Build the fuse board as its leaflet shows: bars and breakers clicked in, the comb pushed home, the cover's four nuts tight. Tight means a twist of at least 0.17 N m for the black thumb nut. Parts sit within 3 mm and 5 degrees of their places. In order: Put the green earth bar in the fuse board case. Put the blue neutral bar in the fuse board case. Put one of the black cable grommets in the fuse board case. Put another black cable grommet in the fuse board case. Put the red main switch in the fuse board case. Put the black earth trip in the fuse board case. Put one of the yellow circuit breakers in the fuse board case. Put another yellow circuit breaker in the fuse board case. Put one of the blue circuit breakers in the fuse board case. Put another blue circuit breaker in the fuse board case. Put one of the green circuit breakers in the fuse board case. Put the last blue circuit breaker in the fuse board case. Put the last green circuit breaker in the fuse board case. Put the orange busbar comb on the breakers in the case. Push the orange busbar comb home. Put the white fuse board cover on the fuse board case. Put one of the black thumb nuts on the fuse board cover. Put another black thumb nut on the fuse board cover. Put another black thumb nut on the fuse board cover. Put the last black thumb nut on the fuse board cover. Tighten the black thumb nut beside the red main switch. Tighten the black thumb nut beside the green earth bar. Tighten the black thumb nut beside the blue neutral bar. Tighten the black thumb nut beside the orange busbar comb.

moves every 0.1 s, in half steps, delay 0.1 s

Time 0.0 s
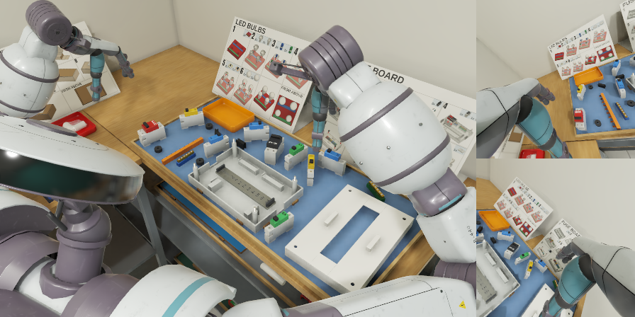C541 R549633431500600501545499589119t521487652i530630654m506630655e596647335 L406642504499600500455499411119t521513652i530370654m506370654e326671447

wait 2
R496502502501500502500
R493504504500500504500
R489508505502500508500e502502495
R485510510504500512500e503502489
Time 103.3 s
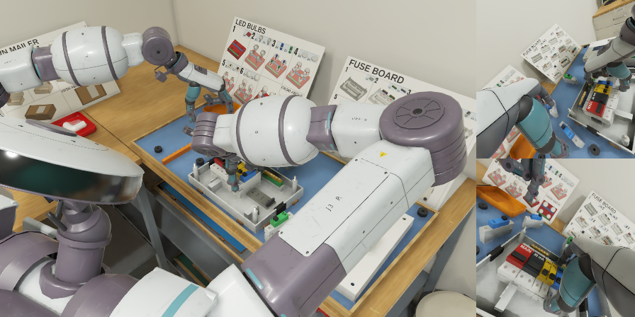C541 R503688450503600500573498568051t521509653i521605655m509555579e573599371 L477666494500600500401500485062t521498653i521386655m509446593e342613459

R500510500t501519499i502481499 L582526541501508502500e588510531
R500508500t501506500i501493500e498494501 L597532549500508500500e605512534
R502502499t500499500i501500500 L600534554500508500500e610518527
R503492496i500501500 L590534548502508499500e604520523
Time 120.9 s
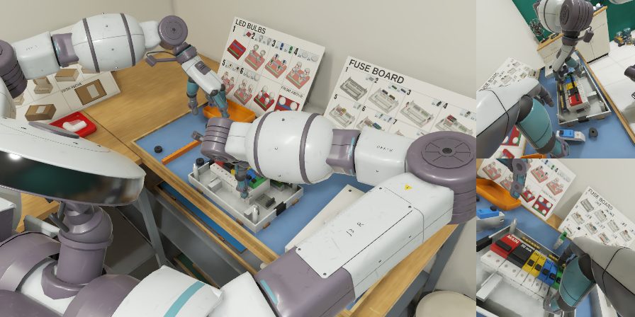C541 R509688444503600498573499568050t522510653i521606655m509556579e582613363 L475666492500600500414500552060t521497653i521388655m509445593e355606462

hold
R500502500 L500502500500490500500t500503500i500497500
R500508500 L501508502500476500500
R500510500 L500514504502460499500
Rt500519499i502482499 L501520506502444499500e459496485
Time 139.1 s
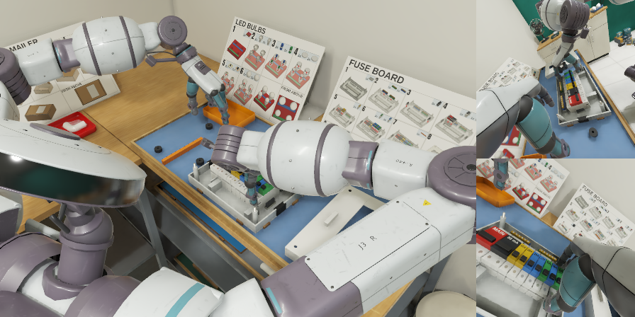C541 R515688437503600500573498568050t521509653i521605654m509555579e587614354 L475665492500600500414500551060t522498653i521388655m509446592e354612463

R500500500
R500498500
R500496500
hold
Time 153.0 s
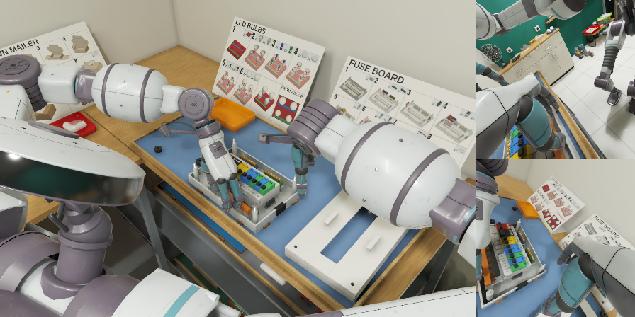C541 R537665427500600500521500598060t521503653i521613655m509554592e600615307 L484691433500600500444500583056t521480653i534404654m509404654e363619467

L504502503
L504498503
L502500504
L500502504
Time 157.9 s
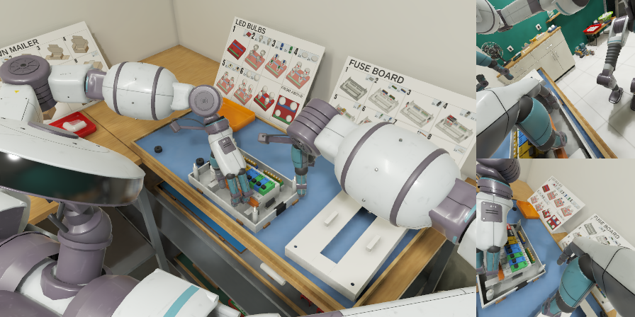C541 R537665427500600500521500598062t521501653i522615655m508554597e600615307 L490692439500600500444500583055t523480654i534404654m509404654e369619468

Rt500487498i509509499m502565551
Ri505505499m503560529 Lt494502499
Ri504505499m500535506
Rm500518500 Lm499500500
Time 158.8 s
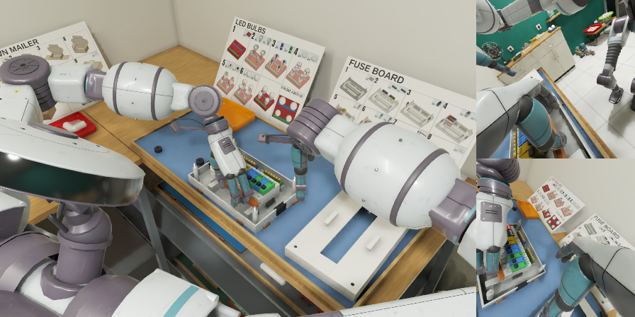C541 R537665427500600500521500598119t521487652i533630654m509630654e600615307 L489692438500600500444500583056t522480653i534404654m509404654e368619468

R520508483500484500500t500512501i500490500m500491500 L492498493
R536514470501474502500t500511500i500491500m500490500 L493482495m501500500
R549518459501464502500t500510500i500491500m500489500 L495464503500500500500e491478496
R556522451500458500500t500510500i500490500m500489500 L490450523500496500500t500501500
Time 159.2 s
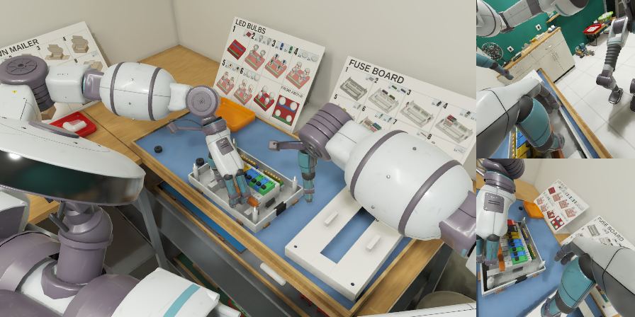C541 R541667424501600500510500600097t521501653i533618654m509620654e600619300 L488691437501600500444500583057t517481653i534404654m509404654e367619467

R557522448500456500500t500511500i500490500m500490500 L480444549500492500500t504499500
R558524450501456502500t500511500i500490500m500490500 L466454578500488500500t505499500
R557524453501454502500t500511500i500490500m500490500 L457462601500484500500e452490486
R559524452500454500500t500509500i500489500m500489500e489522443 L451470611498482501500e454492485
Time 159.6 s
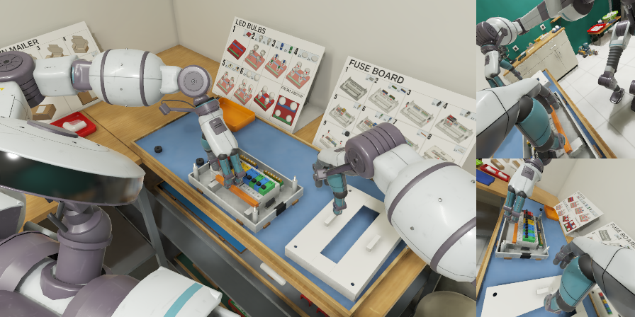C541 R555673412501600501474499596067t521516653i533603655m509605654e599629278 L483679450501600501438500579056t520481653i534404654m509404654e357615465

R559522449498456501500t500509500i500489500m500489500 L452470612499482503500e458498488
R559520449498456501500t500508500i500489500m500489500 L453470614501482502500e465498489
R556524451498456501500t500508500i500489500m500489500 L453472614501482502500e472494490
R551528456498460501500t500508500i500495500m500490500 L451474615501482502500e478496491
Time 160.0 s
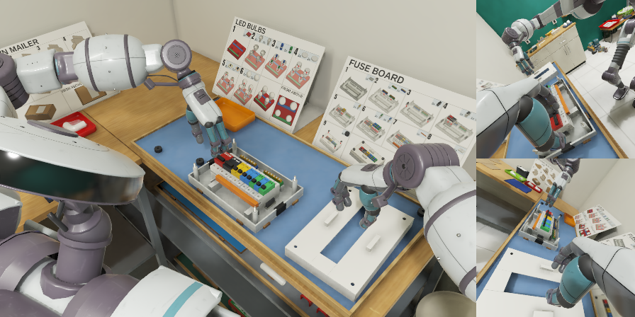C541 R566677403501600502447499585045t521526653i533591655m509592654e597631270 L473673471501600500429501571056t521480653i534404654m509404654e351615463

R543526465498466501500t500502500i500495500m500495500 L453470614501482502500e486494494
R528526476498478501500t500503500m500497500 L450474613501480502500e492498497
R514518488497488499500i500498500 L454474611503482501500e496496497
R504512495t501510498i500495499m500495499 L457482601503484501500e505496502
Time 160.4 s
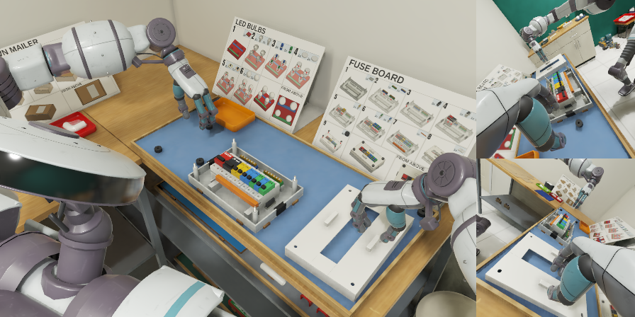C541 R575682395500600502428498569031t521532653i533583655m509583654e596633267 L463667495501600499420501560056t521480653i534404654m509404654e347614461

Rt500501500i500499500m500499500 L467490584501486502500
Rm500501500 L479498556501490502500
L490510528
L498506510503498501500
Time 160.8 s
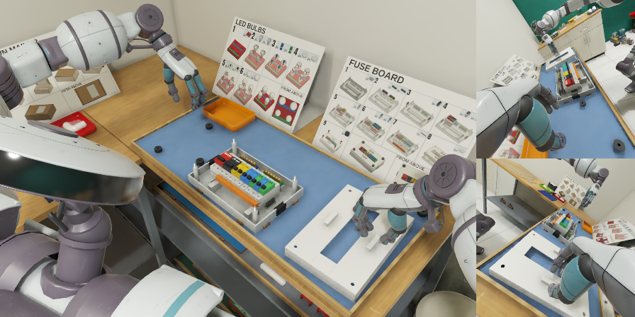C541 R576684394501600501427500568026t521535653i533581655m509581654e596633267 L455665514500600499414501552056t521481653i534404654m509404654e348615462

L501502502
hold
hold
R500506500
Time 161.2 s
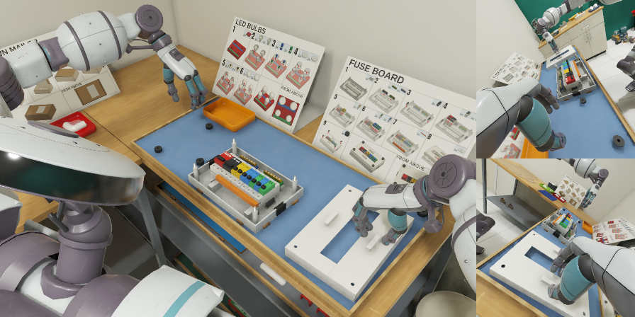C541 R576684394501600501427500568027t521534653i533581655m509582654e596633267 L454666514500600500414500551056t521481653i534404654m509404654e348615462

R500512500
R500520500
R500524500t500502500i500498500m500499500
R499524498t500505500i500495500m500496500
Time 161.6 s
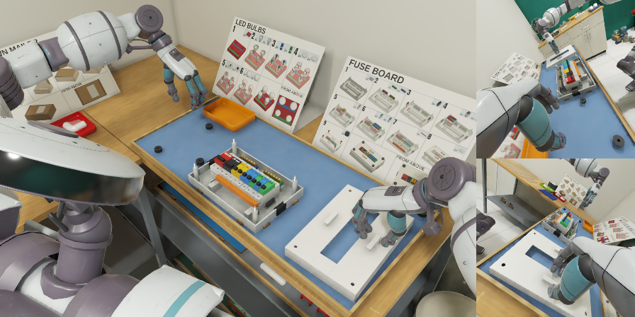C541 R576687394501600501427500568027t521534653i533581655m509582654e596633267 L454666514500600500414500551056t521481653i534404654m509404654e348615462

R499518498m500496500
R500508500t500504500i500495500m500495500
Rt500504500i500495500m500495500
Rt500504500i500495500m500495500
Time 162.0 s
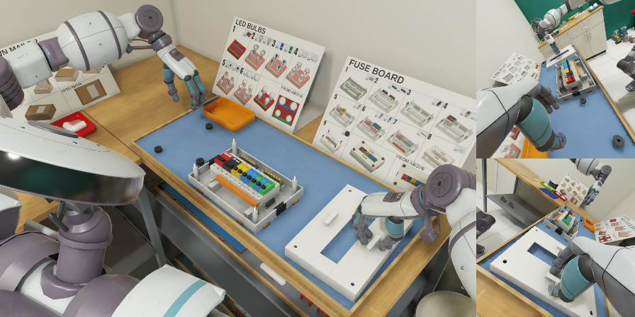C541 R576690394501600501427500568017t521539653i533575655m509577654e596634267 L454666514500600500414500551056t521481653i534404654m509404654e348615462

Rt500505500i500495500m500495500
Rt500505500i500500499m500495500
Rt500502500m500501500
Rt501512496i499492497m500495497
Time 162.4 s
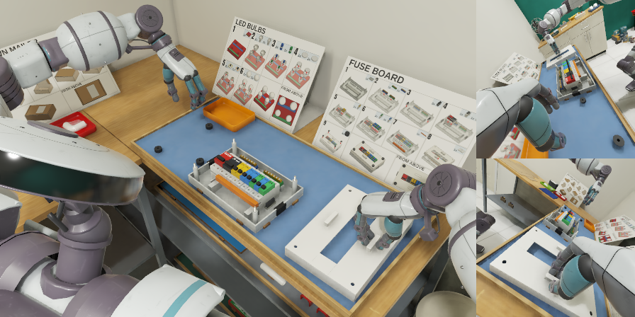C541 R575690394501600501427500568010t521542654i534573655m509572655e596634267 L454666514500600500414500551056t521481653i534404654m509404654e348615462

Rt503523491i498486496m499489494
Rt504532486i497482494m498484492
R500498500
R500494500m499485493
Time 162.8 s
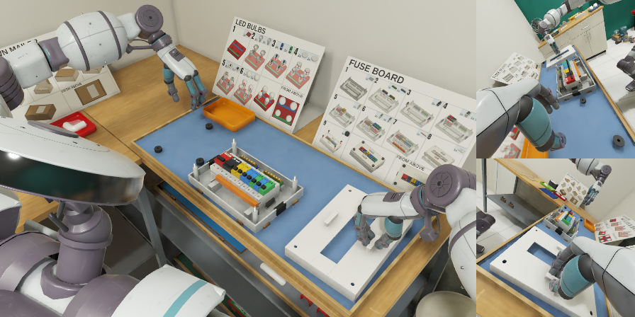C541 R575690394501600501427500568006t521545653i534571654m508571654e596634267 L454666514500600500414500551056t521481653i534404654m509404654e348615462

R500486500
R500480500
R500478500
R500478500
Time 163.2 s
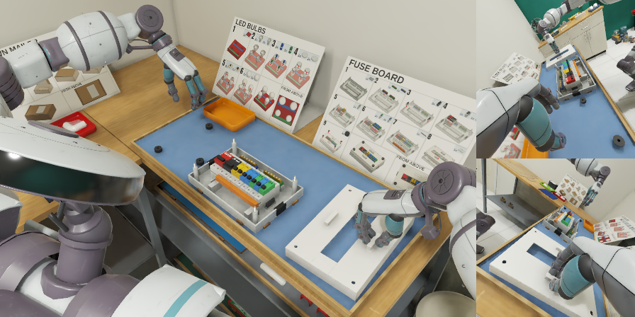C541 R576687394501600501427500568006t521545653i534571655m509572654e596633267 L455666514500600500414500551056t521481653i534404654m509404654e348615462

R500482500
R500488500
R500494500
hold
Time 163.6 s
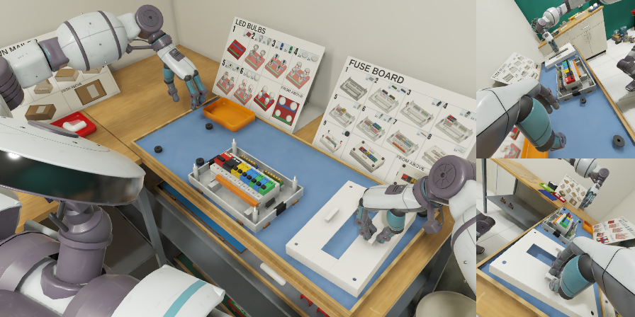C541 R576684394501600501427500568006t521545653i534571655m509572654e596633267 L455666514500600500414500551056t521481653i534404654m509404654e348615462

hold
R500492500
R500486500
R500476500503500501500
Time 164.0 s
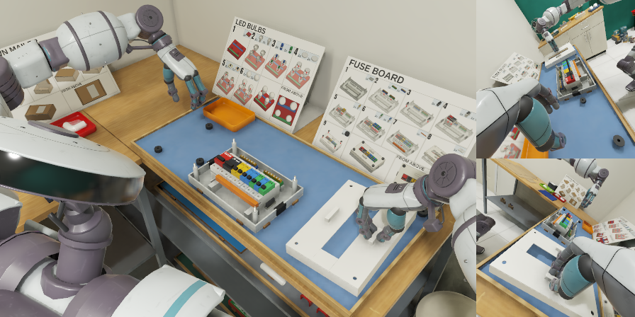C541 R576683394501600501427500568006t521545653i534571655m509572654e596633267 L455666514500600500414500551056t521481653i534404654m509404654e348615462

R500470500
R500458500
R498450501t504530487i496482493
R495446503500502500500
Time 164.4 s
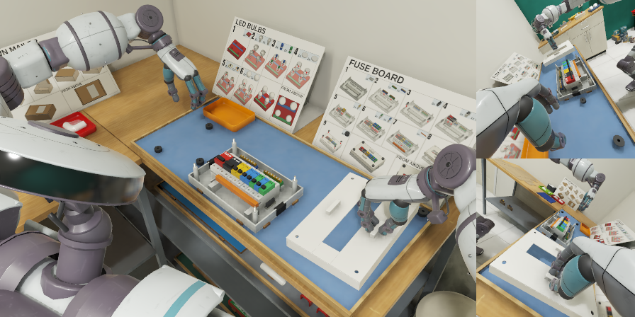C541 R576676394501600502427499568006t521545653i534571655m509572654e596632267 L455666514500600500414500551056t521481653i534404654m509404654e348615462

R492446506500504500500
R480454513499510503500
R467464519501518502500
R451474527501526502500
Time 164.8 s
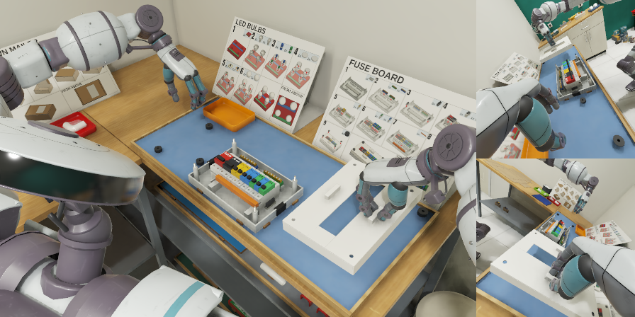C541 R572666396500600501431499572006t521545653i533572655m509571654e597631269 L455666514500600500414500551056t521481653i534404654m509404654e348615462

R439482534501534502500
R427490542503540501500e504482521 Le502500499
R418496546503544501500
R415498548503546501500
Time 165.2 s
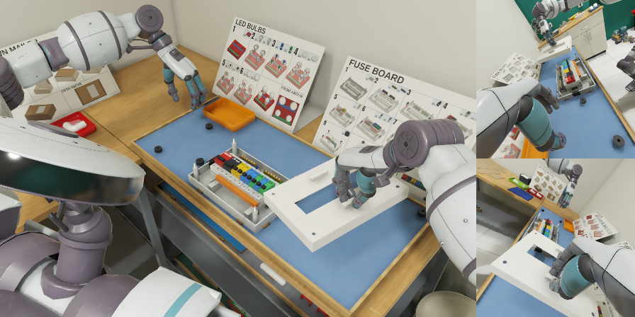C541 R556662405500600501455499590006t521545653i533572655m509571654e598627275 L455666514500600500414500551056t521481653i534404654m509404654e348615462

R412500547503546501500
R413500549504546500500e508468572
R415500548504546500500e506458582
R415498548504546500500e503452597
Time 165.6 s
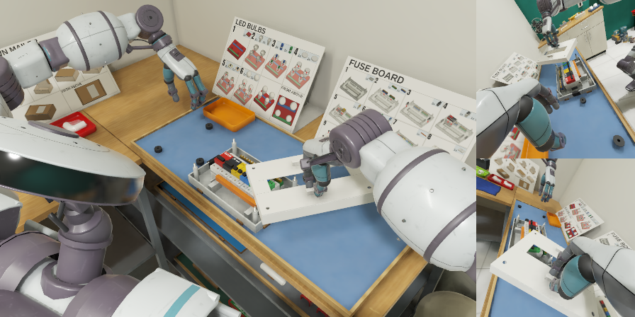C541 R540663414500600501484499599006t521545653i533572655m509571654e600623285 L455666514500600500414500551056t521481653i534404654m509404654e348615462

R412498547504546500500
R413500549504546498500
R413500549504546498500e477444647
R413500549504546498500e464440653
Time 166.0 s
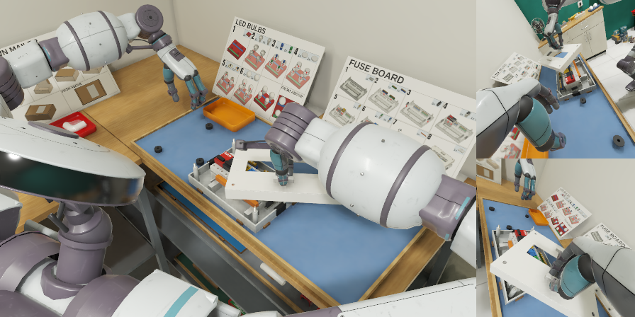C541 R522663424501600503518497598006t521545653i533572655m509571654e599612310 L455666514500600500414500551056t521481653i534404654m509404654e348615462

R415498548504546498500e450440656
R416498550502546499500e436444659
R416500550501544497500e423448656
R422508545501540497500e417464644
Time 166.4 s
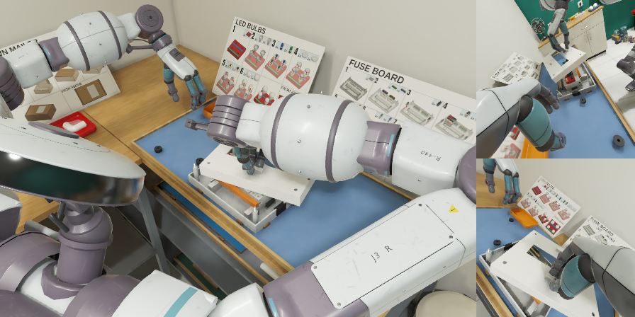C541 R502663436501600504553496585006t521545653i533572655m509571654e585598350 L455666514500600500414500551056t521481653i534404654m509404654e348615462

R433516536503536496500e423478621
R449526528501528497500e436490594
R464534521501520497500
R477536512501512497500
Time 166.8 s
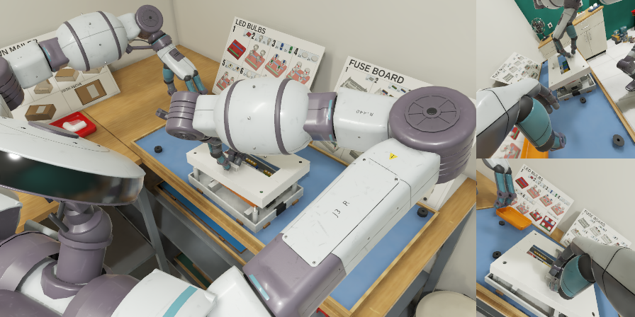C541 R490668443503600504570495571006t521545653i533572655m509571654e571596371 L454666514500600500414500551056t521481653i534404654m509404654e348615462

R488534506502506499500t503529488
R496526502
R499520498
hold
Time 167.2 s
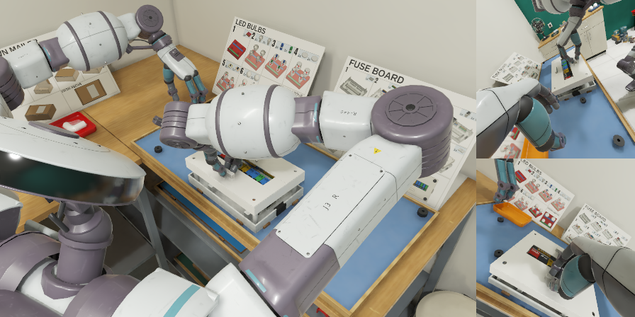C541 R489674444503600504572495569006t521545653i532571655m509571654e570599375 L455666514500600500414500551056t521481653i534404654m509404654e348615462

R500502500
hold
hold
R501500497508500498500
R500502496513498498500e502494495
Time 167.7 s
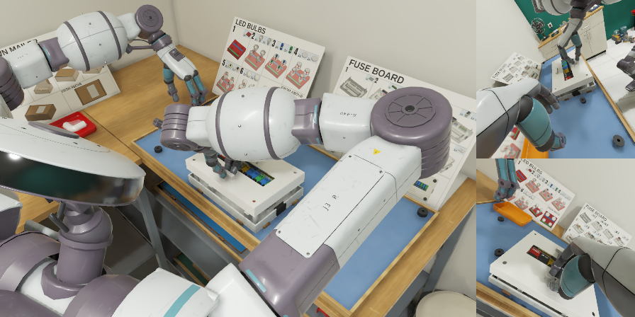C541 R489675444503600505572494569006t521545653i532571655m509571654e570600375 L454666514500600500414500551056t521481653i534404654m509404654e348615462

R498504496
R499506498
R500514500502500499500
R500520500
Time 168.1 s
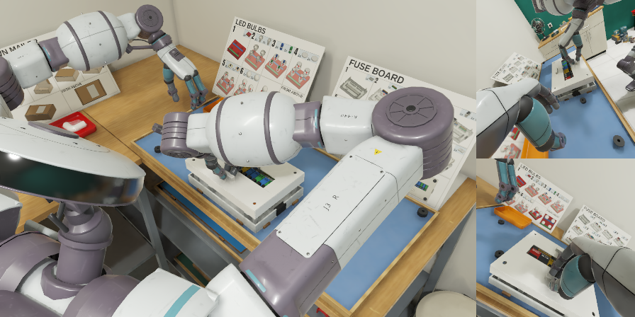C541 R489676443504599509571491569006t521545653i532571655m509571654e570599375 L454666514500600500414500551056t521481653i534404654m509404654e348615462

R500518500
R500510500
R500504500
hold
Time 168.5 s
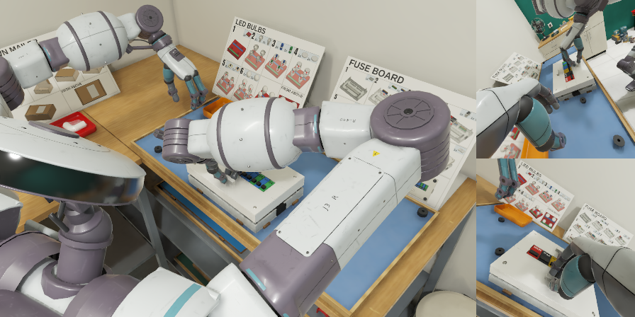C541 R489680443504599510571490569006t521545653i532571655m509571654e570602376 L455666514500600500414500551056t521481653i534404654m509404654e348615462

hold
hold
R500500500
R500504500
R499510498
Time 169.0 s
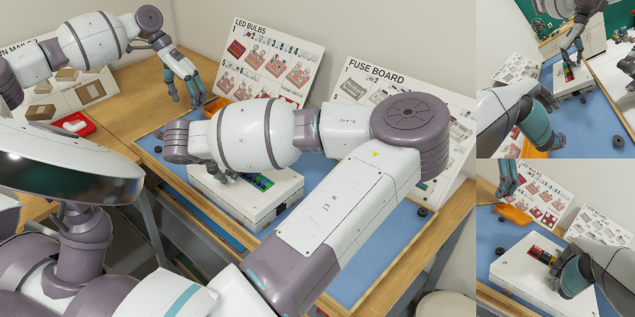C541 R489680443504599510571490569006t521545653i532571655m509571654e570602376 L455666514500600500414500551056t521481653i534404654m509404654e348615462

R499512498
R502510499
R502508499
hold
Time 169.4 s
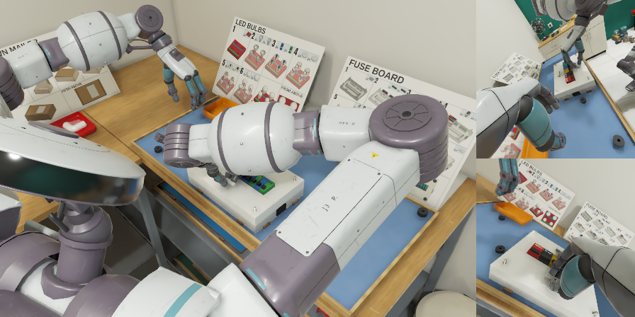C541 R489682443504599510571490569006t521545653i532572655m509571654e570604376 L454666514500600500414500551056t521481653i534404654m509404654e348615462

Rt502529488m499484492
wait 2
R500502500500498500500t501515495i499491497m499492496 L503508489500490500500t500497500i500503500m500504500
R500500500t499500500i500499500m499500500 L506518477500478500500t500495500i500505500m500505500
Rt500499500i500501500 L510532459500460500500m500505500e446498478
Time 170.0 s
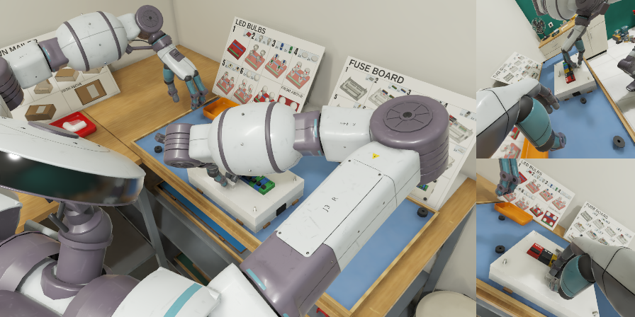C541 R489682443504599510571490570006t521545653i533572655m510571654e571604376 L455666513500600500413500549055t521480653i533405654m509405654e347615462

R500498500m500501500 L515544445500444500500t500496500i500505500m500505500e433490469
R502492499t500500499i500501500 L515550438502438499500t500496500i500504500e433486467
R504482498t500500499m500501500e500482491 L516548435501438497500t500496500
R515474494t500496500i499505500m500505500 L517546437501440497500t500499500
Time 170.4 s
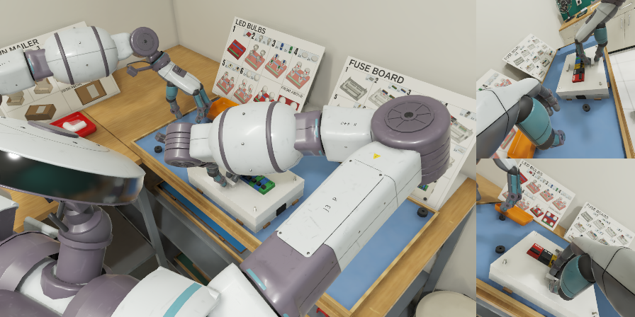C541 R489681443504599510571490570010t521543653i533574655m509573655e571603376 L458675503498600501401498514043t521474653i533411654m509411654e336614456

R527470491t500493501i500506500m500506500 L516542444501446497500t501496499i500502499m500503499
R535472489498502501500 L516538449501452497500t501500500i500499500m500501500
R551472485496502502500 L515542450502454499500t500497500i500501500m500502500e491500496
R576472477494500501500t500499500i501500499 L513546451500454500500t500501501i500499501m500499501e496526505
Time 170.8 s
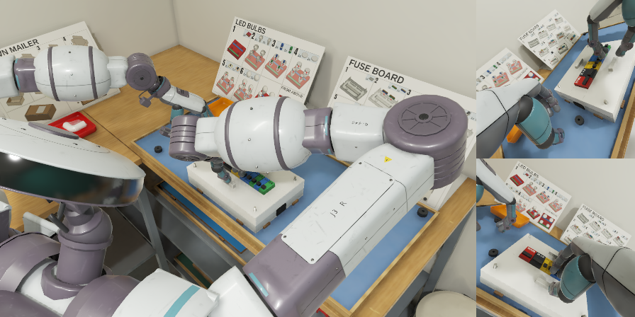C541 R494676441503599510571491569021t521537653i533579655m509579655e574600370 L461684491499600500403499474037t522471653i533413654m509414654e330610452

R593472470494500501500 L510546459499460498500m500499500e502532508
R603472468493500504500 L509534473502474499500t500501500e506524508
R604470467493500504500 L505520488502486499500e505510504
R604472467494500501500 L503508496e501502502
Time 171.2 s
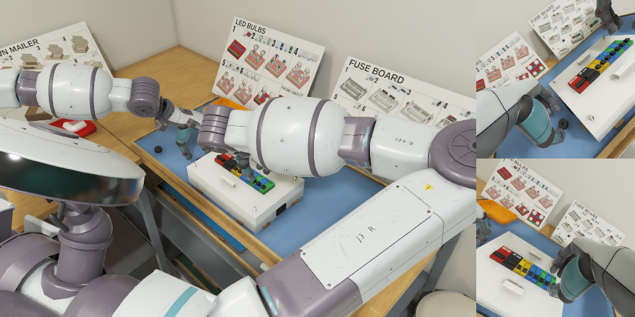C541 R515669435501600505571496570022t521537653i534579654m509579655e589601343 L464693483499600501415500447039t522472653i534412655m509413654e330615454

R596478469494500501500
R581486474
R561496482496500502500e516514440
R536504491
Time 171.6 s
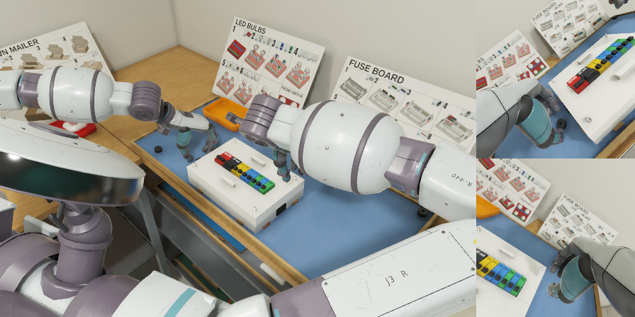C541 R534665428500600501571499570022t521537653i534579654m509579655e595605324 L464694482499600501416500446039t522472653i534412655m509413654e330615454

R516508496
hold
hold
hold
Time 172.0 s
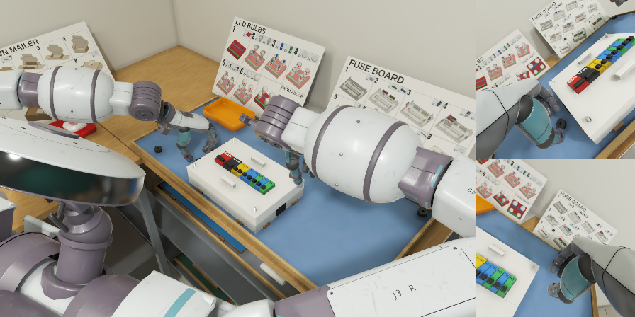C541 R537666428500600500571500570022t521537653i534579654m509579655e596606322 L464694483499600501416500446039t522472653i534412655m509413654e330615454

L499506498
L500514500
L500522500
R500500500 L500526500t500498500i500503500m500501500
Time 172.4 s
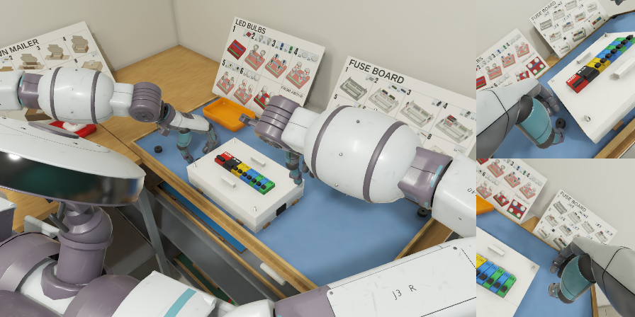C541 R537666427500600500571500570022t521537653i534579654m509579655e596606322 L464696482499600500416500446039t522472653i534412655m509413654e331616454

L500526500t500495500i500506500m500505500
L500520500t500492500i500509500m500508500
L500510500t500490500i500510500m500510500
Lt500488500i500507500m500511500
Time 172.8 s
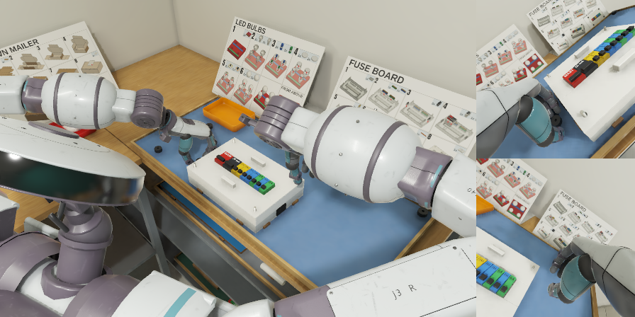C541 R537666427500600500571500570022t521537653i534579654m509579655e596606322 L464700482499600501416500446030t522468653i534418655m509417654e331618455

Li500507499m500505500
Lt500492499i500505500m500504500
Lt500493498i500503499m499502499
Lt501486496i499504498m499505498
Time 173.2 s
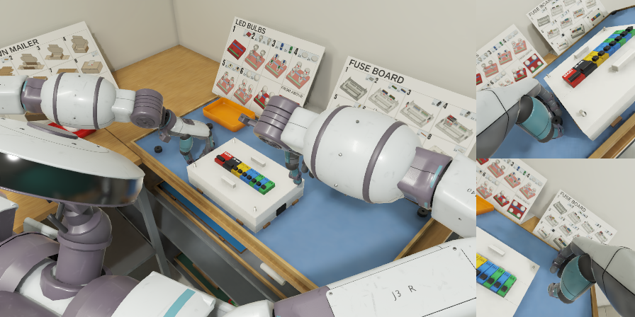C541 R537666427500600501571500570022t521537653i534579654m509579655e596606322 L464700482499600500416499446018t521464655i534426655m509426655e331618455

Lt502479493i499507497m499507496
Lt502478494m500507497
L501504502t502480494i498509497
L501496502i498510497
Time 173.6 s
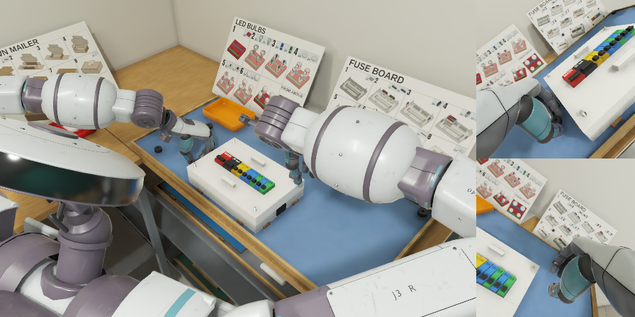C541 R537666427500600501571500570022t521537653i534579654m509579655e596606322 L464700482499600500416499446013t521461653i535426655m509429653e331618455

L501484502
L499462503e499478494
L500446500e494474492
L506438499500496500500e502472495
